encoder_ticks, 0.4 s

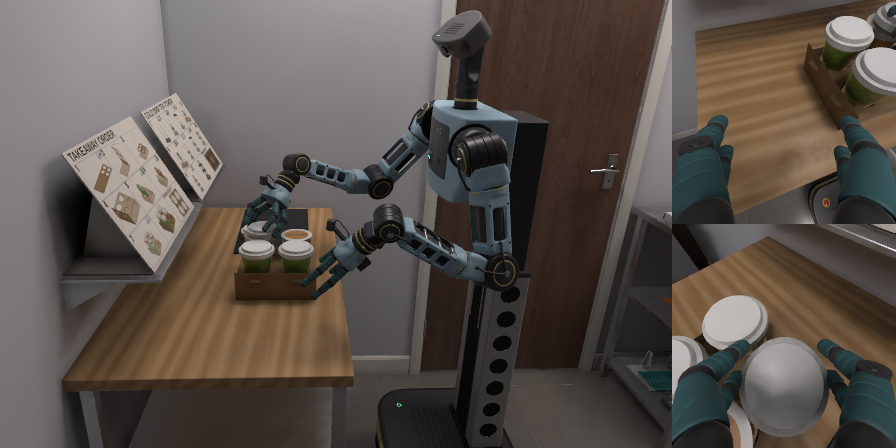R joints 34 5 -26 84 34 -70 72, 619 -15 154, 49 50 -71, 71 -70 0, 69, tips 18 -43 131, 19 43 131, -19 53 130, -19 -53 130. L joints -14 12 20 133 37 -81 67, 449 293 149, 67 -24 -71, -34 -94 0, 112, tips 19 66 131, 19 -66 131, -19 -66 131, -19 66 131. Torso joints 793. Base. Camera 488 1390 717, -6 -93 -37, -100 6 2
2436,2110,1756,3006,2431,1253,2866,69,18,-43,131,19,43,131,-19,53,130,-19,-53,130,1890,2179,2278,3562,2473,1126,2806,112,19,66,131,19,-66,131,-19,-66,131,-19,66,131,793,0,0,2048

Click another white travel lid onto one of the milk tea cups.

2450,2091,1749,2964,2422,1278,2860,70,18,-43,131,19,44,131,-19,2,122,-19,-2,122,1890,2179,2278,3562,2474,1126,2806,112,19,66,132,19,-66,131,-19,-66,131,-19,66,131,793,0,0,2048
